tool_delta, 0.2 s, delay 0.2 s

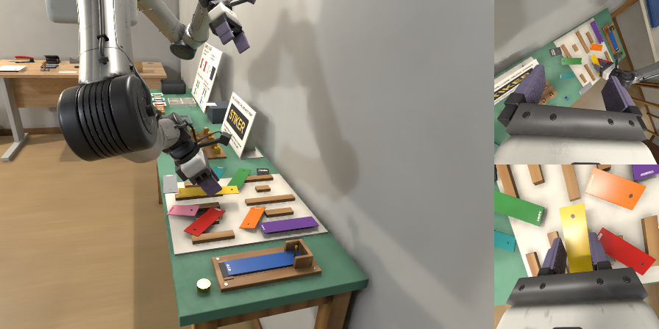R -65 413 750, 56 82 12, 21 0 -98, 39. L -29 93 1048, 45 74 -50, -44 -30 -84, 94. Base. Camera 465, 3 42 91, 100 -6 0

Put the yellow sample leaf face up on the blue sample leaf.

R537598514503499497490 L500500500
